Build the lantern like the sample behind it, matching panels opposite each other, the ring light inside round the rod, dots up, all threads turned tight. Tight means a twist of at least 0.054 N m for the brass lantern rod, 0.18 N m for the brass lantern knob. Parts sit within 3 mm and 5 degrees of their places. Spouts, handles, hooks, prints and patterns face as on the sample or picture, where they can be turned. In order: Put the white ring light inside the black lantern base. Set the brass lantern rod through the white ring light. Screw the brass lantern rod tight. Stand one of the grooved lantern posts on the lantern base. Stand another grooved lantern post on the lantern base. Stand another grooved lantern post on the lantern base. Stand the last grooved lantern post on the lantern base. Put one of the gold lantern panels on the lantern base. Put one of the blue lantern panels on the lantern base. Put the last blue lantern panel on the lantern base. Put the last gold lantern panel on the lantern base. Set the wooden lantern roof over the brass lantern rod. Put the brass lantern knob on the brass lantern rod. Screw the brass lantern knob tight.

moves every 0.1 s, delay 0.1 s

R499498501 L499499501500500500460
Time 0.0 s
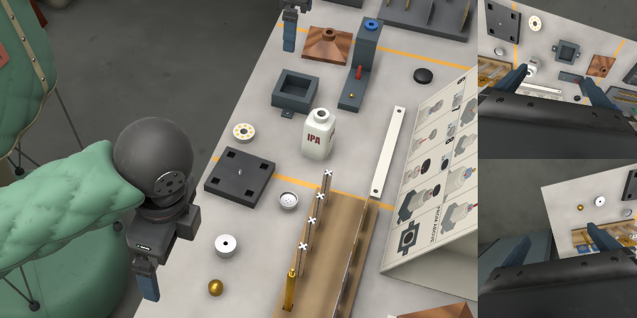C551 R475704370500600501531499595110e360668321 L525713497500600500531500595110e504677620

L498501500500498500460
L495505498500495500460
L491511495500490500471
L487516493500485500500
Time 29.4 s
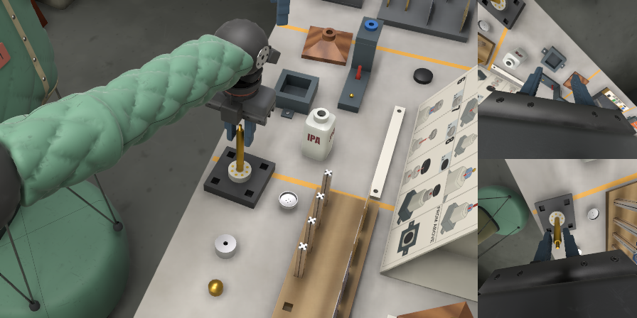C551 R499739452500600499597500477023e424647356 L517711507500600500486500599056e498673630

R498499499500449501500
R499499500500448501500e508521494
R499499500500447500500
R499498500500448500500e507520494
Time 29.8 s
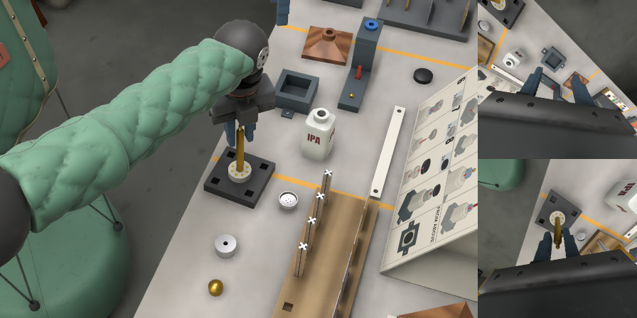C551 R499739452500600500585500553023e425655353 L517711507500600500486500599056e498673630

R499499499500449501500
R499499499500447501500e507519495
R499499500500448500500
R498499500500449500500e506518496
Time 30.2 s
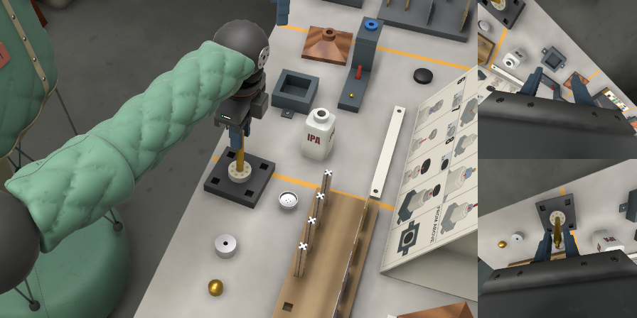C551 R499739451500600500532500595023e426661351 L517711506500600500486500599056e498673630

R498499500500449500500
R499498500500447500500e506517497
R499499499500448500500
R499499499500465500500
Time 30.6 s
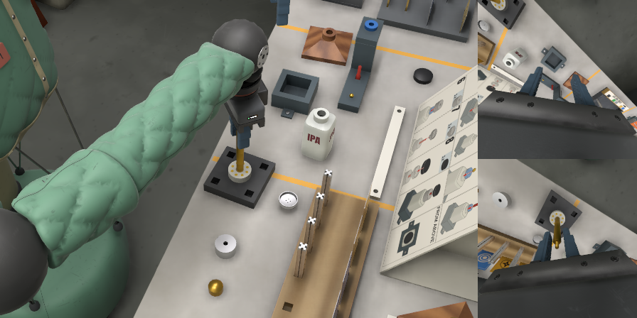C551 R499739452500600500448500585023e428669348 L517711507500600500486500599056e498673630

R499499499500485500500
hold
hold
R498499500500504500477
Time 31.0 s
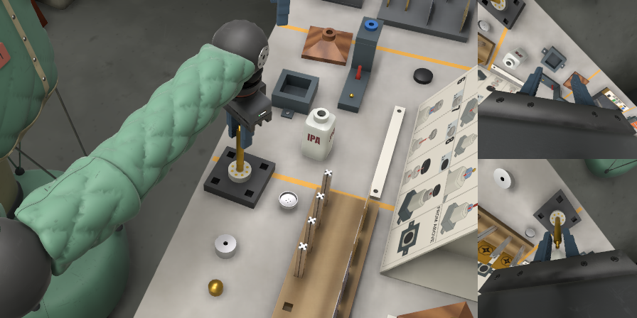C551 R499739451500600500437500578023e428670348 L517711507500600500486500599056e498673630

R499499500500511500500e503497504
R499499500500527500500
R499498499500543500500e502493505
R498499499500550500500e501489506
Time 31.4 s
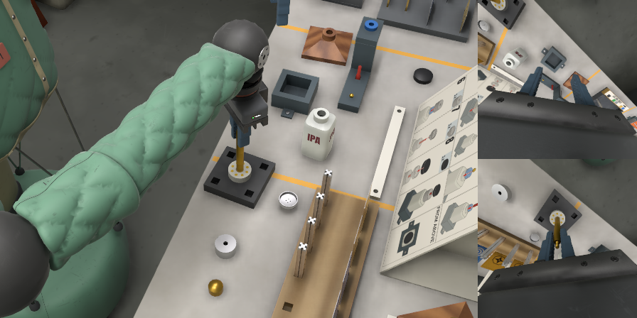C551 R499739452500600500472500596013e428667349 L517711506500600500486500599056e498673630

R498499499500551499500
R498499499500552499500e501490506
R498499499500552500500e501487507
R498499500500553500500
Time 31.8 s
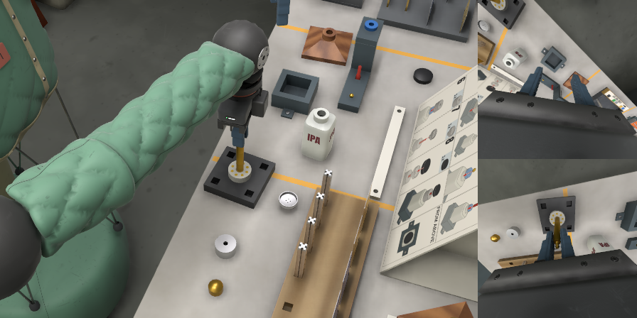C551 R499739451500600500547500588013e426660351 L517711507500600500486500599056e498673630

R498499500500552500500e501487508
R498499500500551500500
R498499500500551500500e501487509
R498499500500551500500
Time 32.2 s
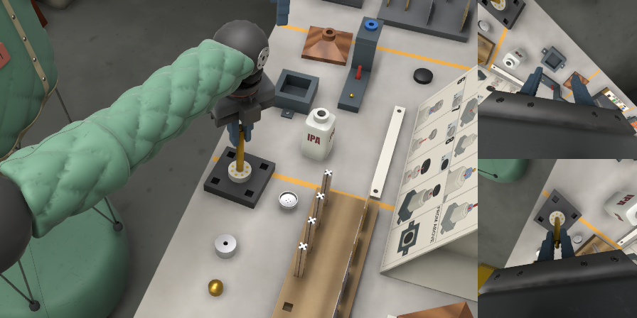C551 R499739452500600500593500537013e425655353 L517711506500600500486500599056e498673630

R498499500500551500500e501485510
R498499500500552500500
R498499500499551500500e501484512
R498499500499551500500
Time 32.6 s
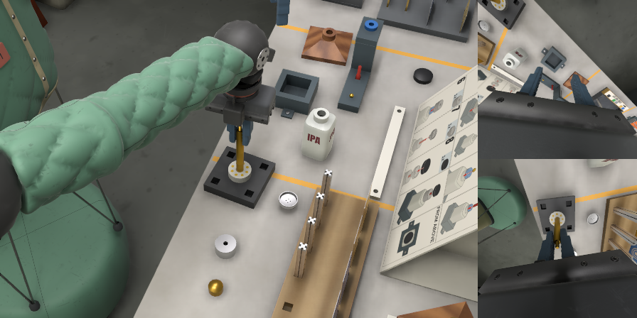C551 R499739452500600500588500452013e423645358 L517711506500600500486500599056e498673630

R498499500499552500500e501482514
R499499499499552500500
R499499499499552500500e501479518
R498499499499552499500
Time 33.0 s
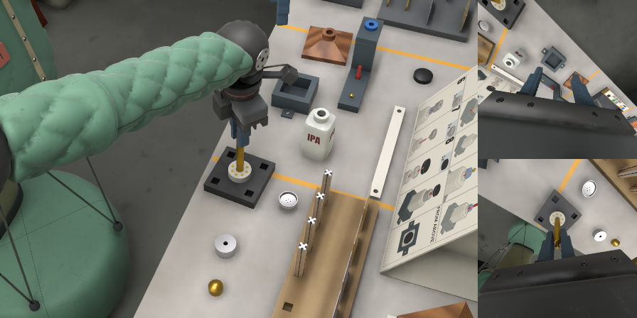C551 R499739452500600500537500407013e422638362 L517711507500600500486500599056e498673630

R498499500499551499500e501479521
R499499499500551500500
R499500499499552500500e501477525
R498500499499551500500
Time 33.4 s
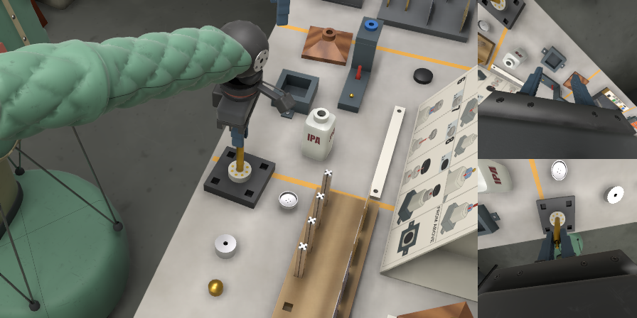C551 R499739452500600500452500412013e419625372 L517711507500600500486500599056e498673630

R498500499499553500500
R498500499499551500500e501477532
R498500499499551500500
R498500499499552500500
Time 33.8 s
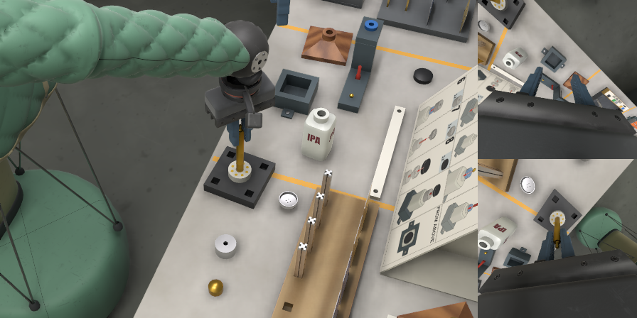C551 R499739452500600501407500463013e417616381 L517711507500600500486500599056e498673630

R498500499499548500500
R498500499499529500500
R498500499499510500500
hold
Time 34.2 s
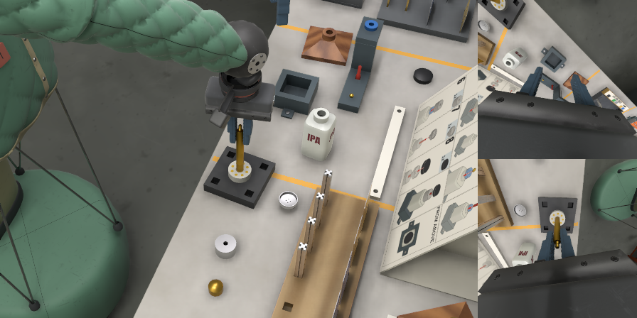C551 R499739452500600501402500519013e415607394 L517711507500600500486500599056e498673630

hold
R499499499500500500500
hold
hold
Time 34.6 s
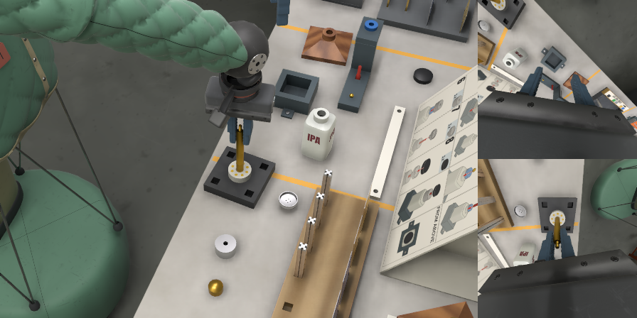C551 R499739452500600501402500520013e415607394 L517711507500600500486500599056e498673630

hold
R499499499500500500500
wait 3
R499499499500499500510
R498499499499495500500e509510493
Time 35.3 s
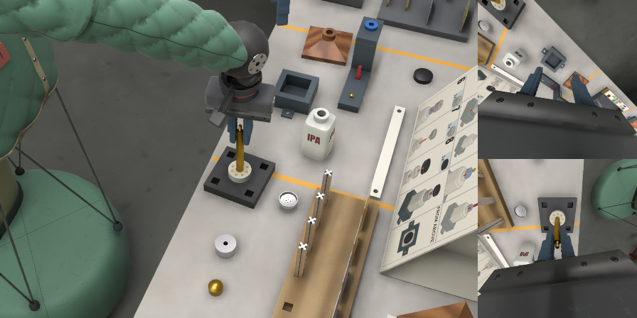C551 R499739452500600501402500520013e415607395 L517711507500600500486500599056e498673630

R498500499499488500500e511517482
R498500499499473500500e513528468
R499499499500460500500
R499498499500453500500
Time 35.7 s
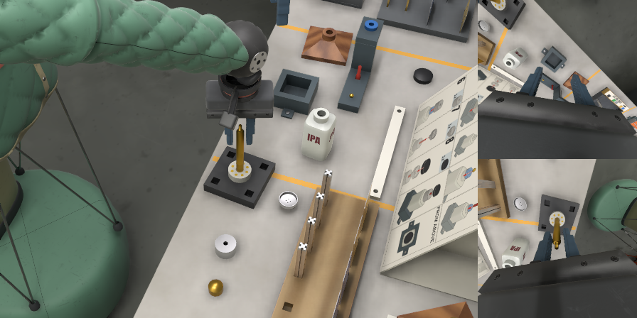C551 R499739451500600500401500483023e417615383 L517711506500600500486500599056e498673629

R499498500500449500500
R498499501500449500500
R499499500500449500500e512530478
R499499499500448500500
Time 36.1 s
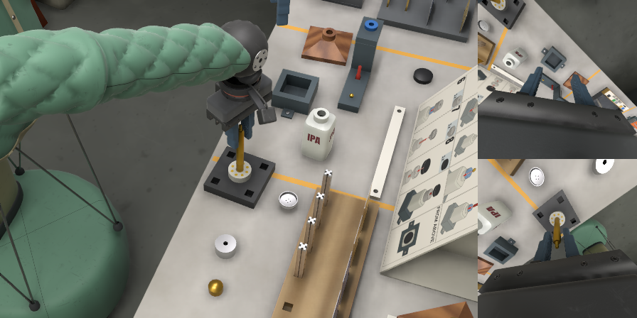C551 R499739452500600500435500424023e419624373 L517711507500600500486500599056e498673630

R499499500500449500500
R499499499500449501500e511528483
R499499499500449501500
R499499500500448500500e509526486
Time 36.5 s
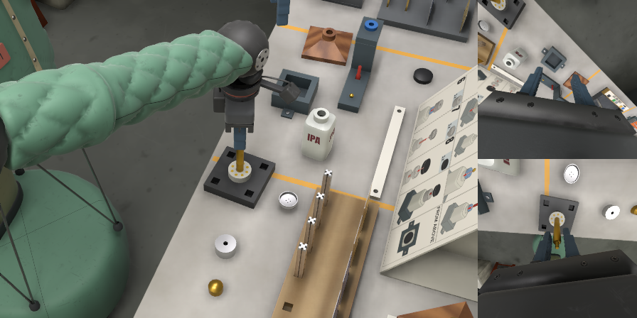C551 R499739451500600500507500400023e421635364 L517711506500600500486500599056e498673630

R498499500500449500500
R498498500500447500500e509525488
R499499500500447500500
R499499500500449500500e508523491
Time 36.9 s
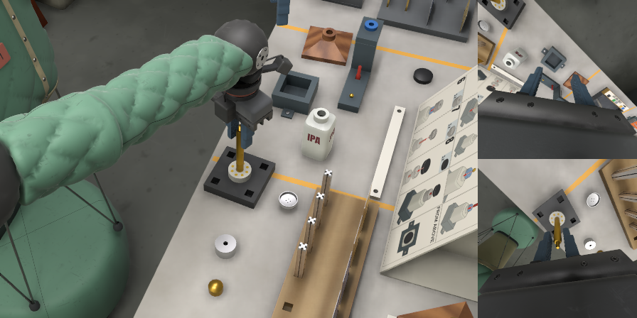C551 R499739452500600499582499443023e424647357 L517711506500600500486500599056e498673630

R499499499500449501500
R499498499500449501500e508522493
R499499499500448500500
R498499500500447500500e507520494
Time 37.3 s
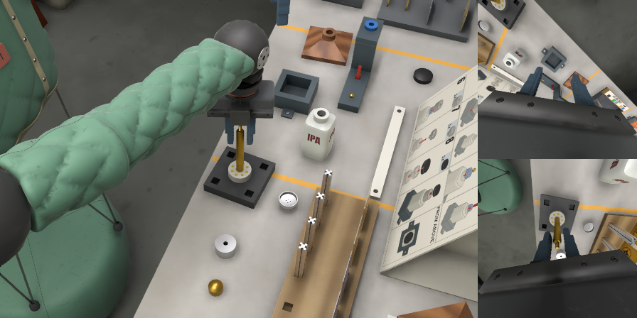C551 R499739451500600499598500518023e425655353 L517711507500600500486500599056e498673630

R498499500500449501500
R499498500500448500500e507519496
R499499499500449500500
R498499499500449501500e507518497
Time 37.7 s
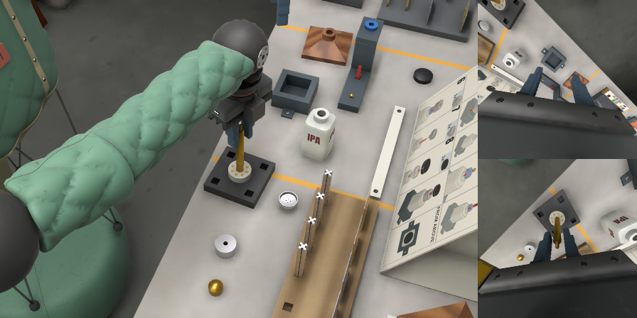C551 R499739452500600500557500582023e427662350 L517711507500600500486500599056e498674630

R499499500500448501500
R499499500500448500500e506517497
R499499499500448500500
R499498499500448500500e506517498
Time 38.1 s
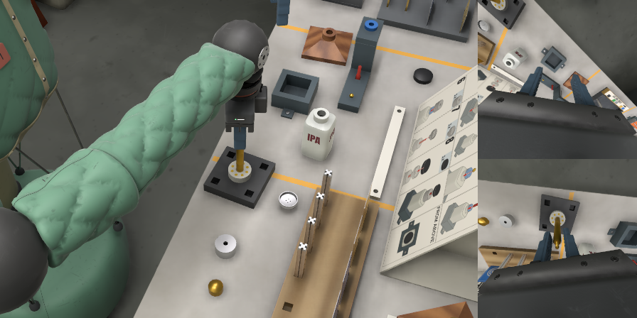C551 R499739452500600500482500598023e428668348 L517711507500600500486500599056e498673630

R499499499500449500500
R499499500500466500500
R498499500500486500500
hold
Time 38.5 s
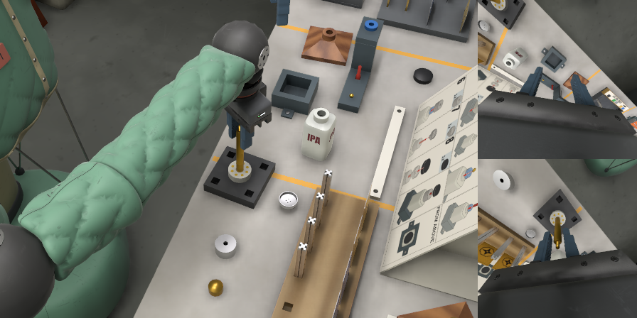C551 R499739451500600500437500577023e429673347 L517711506500600500486500599056e498673630

hold
R499499500500504500477e503499503
R499499499500511500500
R499499499500527500500
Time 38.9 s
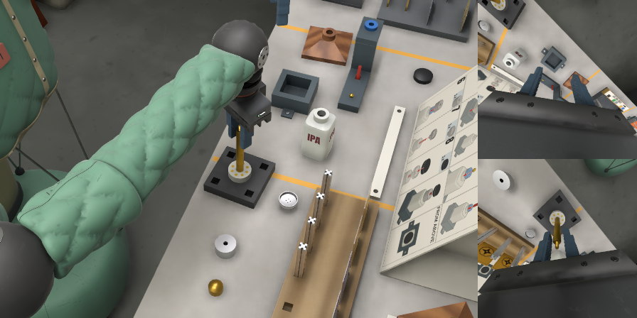C551 R499739452500600500440500580023e429672347 L517711506500600500486500599056e498673630

R499499499500543500500e501492504
R499499500500551499500
R499498500500552499500e501490505
R498498499500552500500
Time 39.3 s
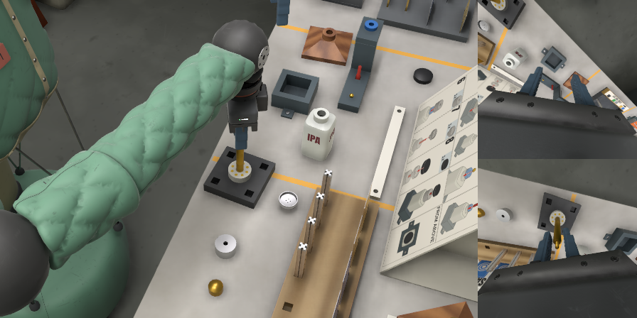C551 R499739452500600500511500599014e428666349 L517711507500600500486500599056e498673630

R499498499500551499500e500489505
R499498499500552499500
R499498499500553500500e501487507
R499498499500551500500
